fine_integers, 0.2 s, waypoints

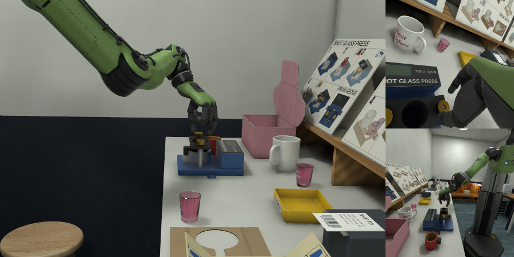R 421 -524 129, 0 0 -100, -42 -91 0, 24, tips 15 19 124, 15 74 125, 6 44 74, -10 41 66. Base. Camera -765 -677 383, 97 15 -21, 16 -99 2
42063,-52418,12934,-30652,6812,40,2424,1530,1936,12421,1522,7367,12517,613,4354,7426,-990,4052,6562,0,0,0

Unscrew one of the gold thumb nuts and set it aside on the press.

41400,-52563,11913,-30674,7098,53,2452,1487,1934,12420,1518,7373,12508,610,4353,7434,-992,4053,6553,1,0,5
